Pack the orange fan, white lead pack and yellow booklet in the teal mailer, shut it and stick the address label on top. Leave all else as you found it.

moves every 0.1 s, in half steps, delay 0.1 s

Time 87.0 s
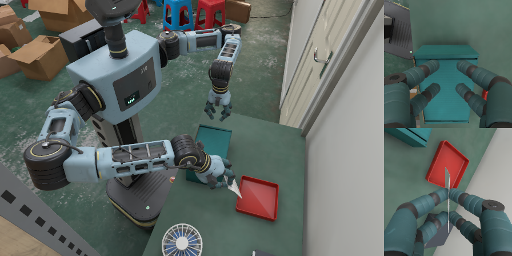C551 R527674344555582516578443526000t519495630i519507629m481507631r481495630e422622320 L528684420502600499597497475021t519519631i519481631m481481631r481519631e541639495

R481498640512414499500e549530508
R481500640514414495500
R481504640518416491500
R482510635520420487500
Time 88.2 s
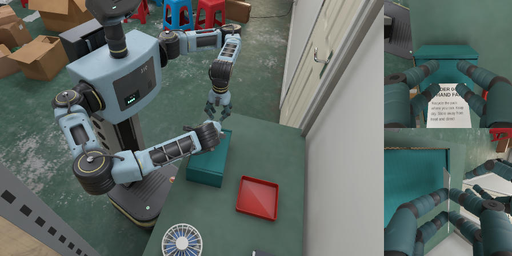C551 R521678392518571568518429569000t519495630i519507629m481507631r481495630e440638325 L528685420502600499597497475021t519519631i519481631m481481631r481519631e541639495

hold
R497500500
R496500498 L497500500
hold
hold
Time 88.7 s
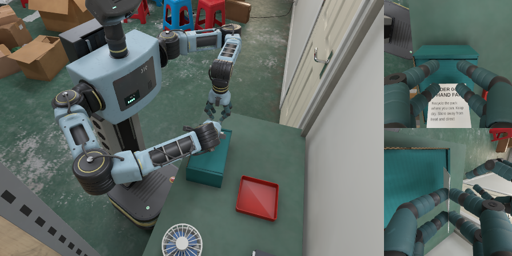C551 R521678392518571568518429569000t519495630i519507629m481507631r481495630e440638325 L528685420502600499597497475021t519519631i519481631m481481631r481519631e541639495

R497500500
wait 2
R497510500e504500502 L497498500
R498522497500498500500e504506502
R496532495e500512500
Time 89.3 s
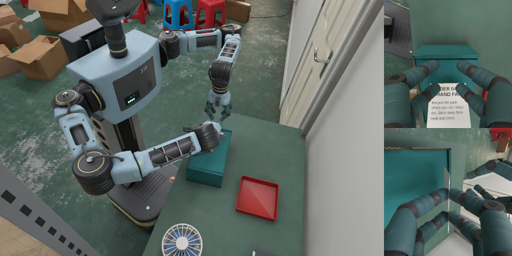C551 R520679391518571568518429569000t519495630i519507629m481507631r481495630e440638324 L528685420502600499597497475021t519519631i519481631m481481631r481519631e541639495

R496536495e500514500
R496532491e499516498
R493528485
R491526479
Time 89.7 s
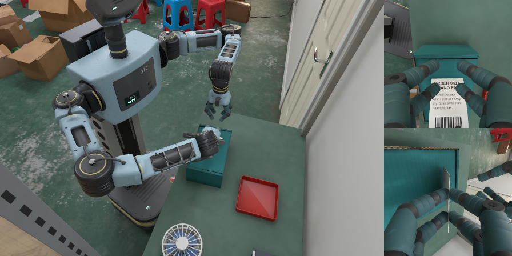C551 R520685390517571569518429569000t519495630i519507629m481507631r481495630e440640324 L528685420502600499597497475021t519519631i519481631m481481631r481519631e541640495

R491530474
R491534472
R492538473 L498500497
R493540478 L493508480
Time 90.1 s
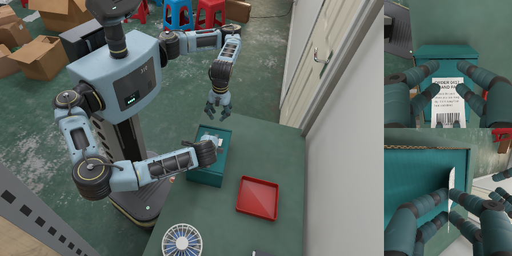C551 R519691385517571569517429569000t519495630i519507629m481507631r481495630e438643323 L528685420502600499597497475021t519519631i519481631m481481631r481519631e541639495

R493538480 L487518460
R493534485 L479532430
R494526489 L475546408
R496518495 L474566407
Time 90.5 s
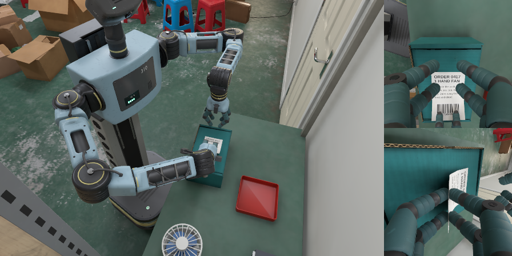C551 R518698382517571569518429569000t519495630i519507629m481507631r481495630e436647323 L525689412502600500597498475021t519519631i519481631m481481631r481519631e543640488

R496510498e504500502 L477578420
L484572449
L490552477
R498500504 L495532494
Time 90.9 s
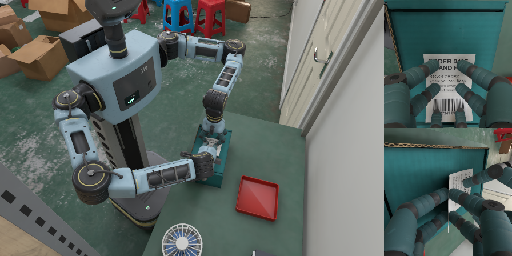C551 R518700381517571569517429569000t519495630i519507629m481507631r481495630e436648323 L522701398502600500597498475021t519519631i519481631m481481631r481519631e543645472

L497518500
L498514501500498500500
hold
hold
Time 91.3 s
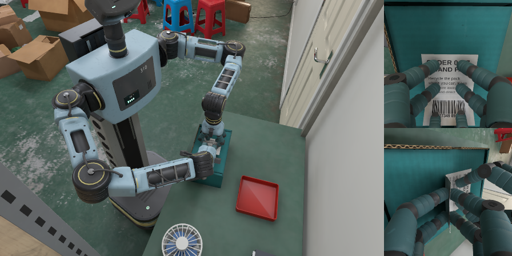C551 R518700382517571568517430569000t519495630i519507629m481506631r481495630e436648323 L522703398503600499597497475021t519519631i519481631m481481631r481519631e543647471

hold
R500496500t500503498i500496498m500493497r500505498
Rt499500500i500499500m500499500r500499500 Lr500500501
R500494500t500498500i500502500m500502500r500498500 Lt500501501i500499500
Rt500496500i500505500m500504500r500496500 Lm500499501
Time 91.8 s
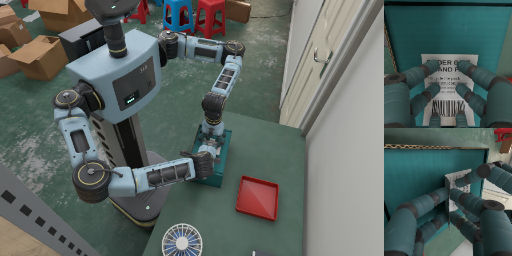C551 R518700382517571568517429569000t519494630i519508630m481507631r481494631e436648323 L522703398503600499597497476021t519519631i519481631m481481631r481519631e543647471

Rt500489500i500512501m500512500r500489500
R499498496t500487500i500510501m500512500r500486500
R498498491t500488500r500486499
R496498488t500492500r500490499
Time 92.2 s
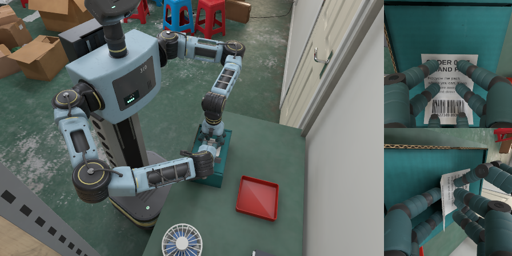C551 R518699382517571568517429569017t519483631i519517630m481516631r481484631e436648323 L522703398503600499597497476022t519519631i519481631m481481631r481519631e543647471

R494496479r500494499 Lr500501501
R491496469m500498499r500498499
R490494460t500505499i500494499m500492498r500507499
R488494454t500509498i500489497m500488496r500513497 Lt501503501r500502501
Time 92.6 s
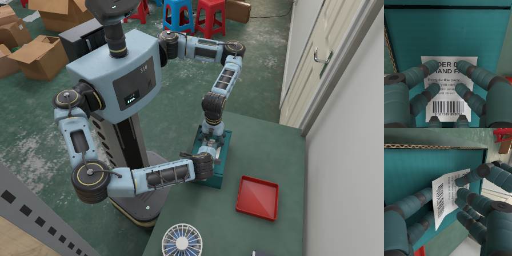C551 R517699380517570569517429568027t519476631i519519631m481520631r481476631e435648322 L522703398503600499597497476021t518518631i519481631m481481631r481518631e543647471

R487490450t500510497i500488496m500487496r500514496
R487490450t500506498i500493497m500493497r500508497 Li500501500
R491490462i500497500m500497500r500505499 Lr500503501
Rt500500501i500502502m500501502r500499502
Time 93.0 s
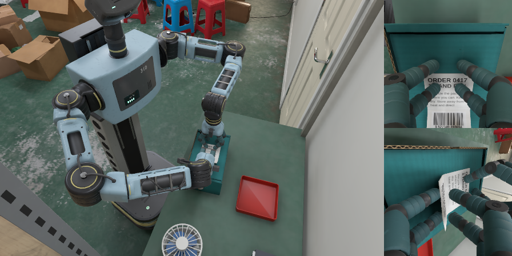C551 R516698373517571569517429568007t519485629i519508627m481507627r481488628e432648321 L522703397503600499597497476022t519519631i519481631m481482631r481518631e543647471

Ri500503502m500503502r500498501 Lr500504501
Ri500503502m500503502r500498501
Rt500495501i500511502m500512502r500491501 Li500499500m500498500
Rm500511502r500490502 Lt500502501
